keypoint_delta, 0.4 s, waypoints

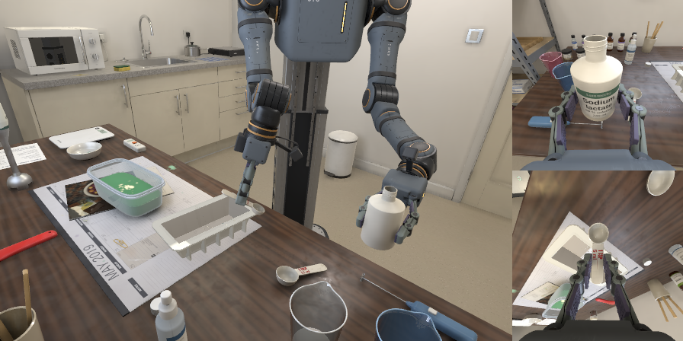R -23 369 603, -26 96 -9, -5 -11 -99, 20. L 246 353 469, -61 28 -74, -77 0 64, 62. Camera 501, 1 45 89, 100 -2 0

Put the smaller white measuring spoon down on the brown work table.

R518537489578506475570505492 L500499500505501497495500505
